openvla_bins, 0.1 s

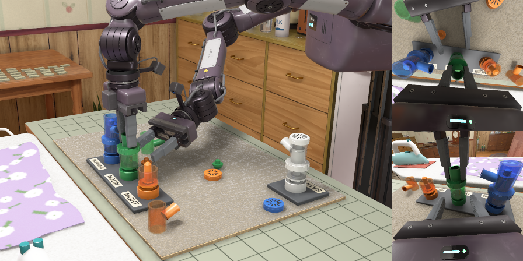R -115 48 1157, -63 52 -58, -76 -23 61, 58. L -148 19 1106, 2 93 36, 55 29 -79, 25. Base. Camera 1371, 1 -94 -35

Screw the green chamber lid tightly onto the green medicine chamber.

128 128 128 128 128 128 135 126 127 128 129 129 126 45 128 128 128
